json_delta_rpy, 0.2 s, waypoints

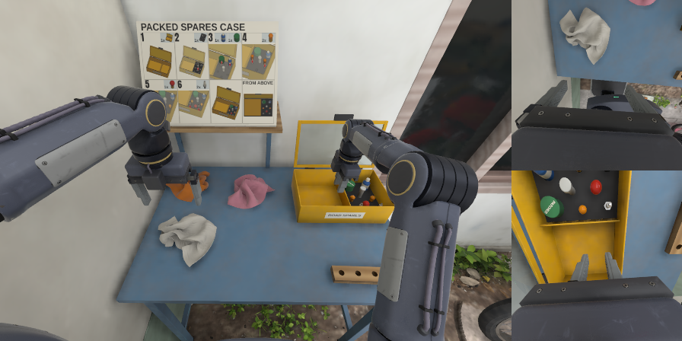R 604 -299 142, -1 -1 -100, -100 -2 1, 30. L 389 195 313, 0 0 -100, 0 -100 0, 110. Base. Head 0 41. Camera 57 0 697, 75 0 -66, 0 -100 0

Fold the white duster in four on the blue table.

{"right": {"position": {"x": -9.0, "y": 8.9, "z": 0.2}, "rotation": {"roll": 0.0, "pitch": 0.1, "yaw": 6.0}}, "left": {"position": {"x": -0.1, "y": 0.2, "z": 0.0}}, "base": {"forward": 0.0, "left": 0.1, "turn_left": 0.0}}
